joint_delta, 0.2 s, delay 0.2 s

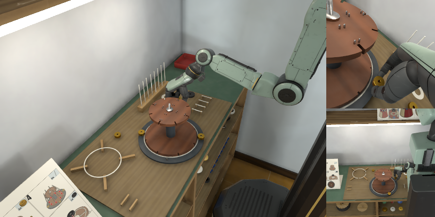R joints 3 -3 106 24 -75 -22, 524 86 77, -10 18 -98, 93 38 -2, 12, tips 20 35 149, 20 78 150, 8 53 79, -14 50 70. Torso joints 800. Base. Camera 105 840 779, 42 -65 -63, -86 -51 -5

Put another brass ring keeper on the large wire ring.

R489501462499549507488t501506499i501493498m500499503r500499502 B500500500
